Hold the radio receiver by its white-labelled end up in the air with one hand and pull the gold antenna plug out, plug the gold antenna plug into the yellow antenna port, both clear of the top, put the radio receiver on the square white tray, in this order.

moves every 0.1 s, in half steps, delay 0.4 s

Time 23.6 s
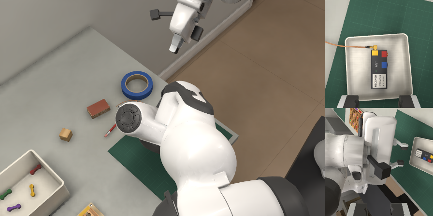C557 R510685417460559430520580556022e620609386 L502731385526585546587499451038e524621277

hold
hold
hold
hold
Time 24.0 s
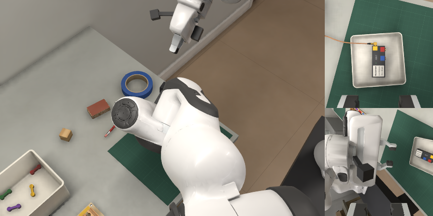C557 R510685416460559430520580556022e620609386 L501724384526585545587499451038e526617273

hold
hold
hold
hold
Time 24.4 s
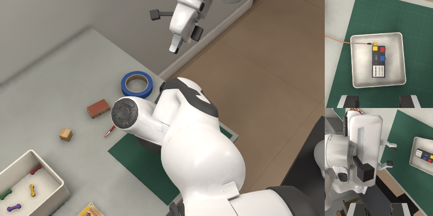C557 R510685416460559430520580556022e620609386 L501724384526585545587499451038e526617273

hold
hold
hold
hold
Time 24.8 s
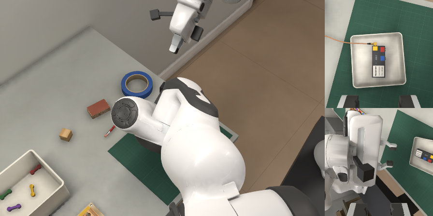C557 R510685416460559430520580556022e620609386 L501724384526585545587499451038e526617273

done
